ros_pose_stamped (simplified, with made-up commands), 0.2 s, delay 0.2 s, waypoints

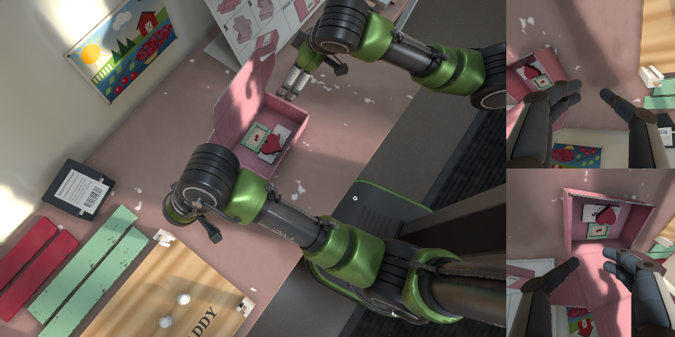R 502 -81 169, 30 35 -89, -18 94 30, 34, tips 0 -25 145, 12 26 147, -12 26 147. L 539 249 165, 8 -23 -97, 48 86 -16, 26, tips 0 22 146, 12 -21 146, -12 -21 147. Base. Camera 358 321 826, 18 -27 -95, -89 -46 -3
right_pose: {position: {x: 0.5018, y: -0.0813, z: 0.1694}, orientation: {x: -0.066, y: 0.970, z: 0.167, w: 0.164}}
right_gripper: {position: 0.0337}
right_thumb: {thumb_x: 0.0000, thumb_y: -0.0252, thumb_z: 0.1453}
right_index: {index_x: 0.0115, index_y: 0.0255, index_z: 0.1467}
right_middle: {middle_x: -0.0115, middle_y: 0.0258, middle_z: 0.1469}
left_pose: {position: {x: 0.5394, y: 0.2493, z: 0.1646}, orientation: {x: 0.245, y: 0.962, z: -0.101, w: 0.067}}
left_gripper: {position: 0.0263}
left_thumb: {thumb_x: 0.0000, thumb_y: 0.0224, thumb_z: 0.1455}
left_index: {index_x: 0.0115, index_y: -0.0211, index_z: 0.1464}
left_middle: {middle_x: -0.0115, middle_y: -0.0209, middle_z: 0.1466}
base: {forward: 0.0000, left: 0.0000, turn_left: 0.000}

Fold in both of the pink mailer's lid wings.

right_pose: {position: {x: 0.5249, y: -0.1067, z: 0.2002}, orientation: {x: -0.333, y: 0.926, z: 0.122, w: 0.130}}
right_gripper: {position: 0.0189}
right_thumb: {thumb_x: 0.0000, thumb_y: -0.0149, thumb_z: 0.1428}
right_index: {index_x: 0.0115, index_y: 0.0161, index_z: 0.1452}
right_middle: {middle_x: -0.0115, middle_y: 0.0169, middle_z: 0.1454}
left_pose: {position: {x: 0.5597, y: 0.2030, z: 0.1913}, orientation: {x: 0.452, y: 0.885, z: -0.087, w: 0.069}}
left_gripper: {position: 0.0264}
left_thumb: {thumb_x: 0.0000, thumb_y: 0.0221, thumb_z: 0.1454}
left_index: {index_x: 0.0115, index_y: -0.0212, index_z: 0.1463}
left_middle: {middle_x: -0.0115, middle_y: -0.0210, middle_z: 0.1465}
base: {forward: -0.0007, left: 0.0005, turn_left: 0.000}
